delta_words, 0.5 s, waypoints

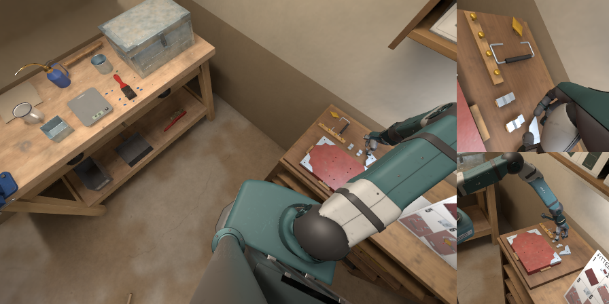R 673 829 334, 2 93 -38, 42 33 84, 19, tips 16 23 106, 17 70 107, 6 44 74. Camera 907, 0 93 36, 100 0 0

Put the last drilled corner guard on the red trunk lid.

R right 41 down 24 near 9 tipaway 23 cw 39 tipright 2 open 1t500500500i500500500m500500499
